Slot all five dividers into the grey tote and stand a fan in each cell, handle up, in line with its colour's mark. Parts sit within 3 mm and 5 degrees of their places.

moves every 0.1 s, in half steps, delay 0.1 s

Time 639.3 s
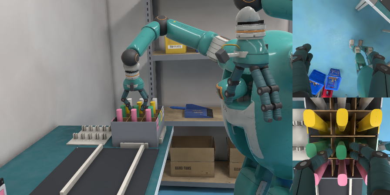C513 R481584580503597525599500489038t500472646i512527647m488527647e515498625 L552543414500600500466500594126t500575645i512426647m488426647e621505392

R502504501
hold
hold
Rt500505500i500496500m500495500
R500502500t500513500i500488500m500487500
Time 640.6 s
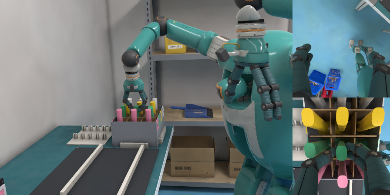C513 R481585580503597525599500489017t500483646i512517647m488517647e515498625 L552544414501600500466500594126t500575645i512426647m488426647e621505392

R502492501500506500500
R502494501500506500500t500508497
R502496501i500495498
Rm500492497
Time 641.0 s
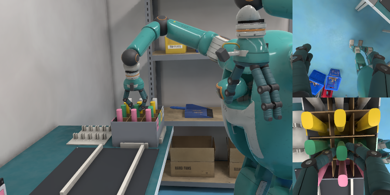C513 R481584580504597525599500485017t500483646i512517647m488517647e515498625 L552543414501600500466500594126t500575645i512426647m488426647e621505392

hold
Rt500509497i500494498
hold
R500502500497496498500t500508497i500495498
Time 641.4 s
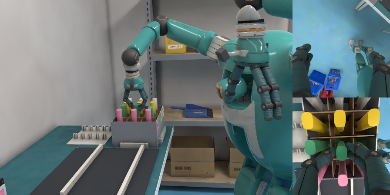C513 R481584580504597525599500485016t500483646i512517646m488517647e515498625 L552543414501600500466500594126t500575645i512426647m488426647e621505392

R500502500494494498500m500493498
R499502502496496499500t500507498i500496499m500494498
R500502500
hold
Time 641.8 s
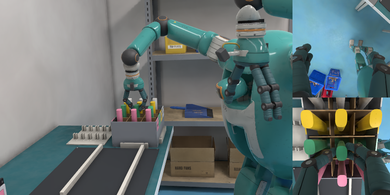C513 R481585581504597522599498488017t500483646i512517646m488517647e516499627 L552543414501600500466500594126t500575645i512426647m488426647e621505392

Ri500496499
Rt500506498
hold
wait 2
R498498499502500501500
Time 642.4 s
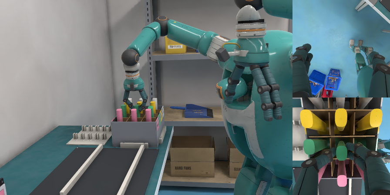C513 R481585580504597522599498488017t500483646i512517647m488517647e516499627 L552543414501600500466500594126t500575645i512426647m488426647e621505392

hold
R500500500
hold
hold
hold
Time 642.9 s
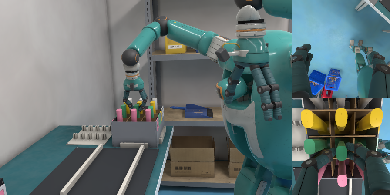C513 R481585580504597523599499488017t500483646i512517647m488517647e516499626 L552543414501600500466500594126t500575645i512426647m488426647e621505392

R500502500
hold
R500502500
R500502500
hold
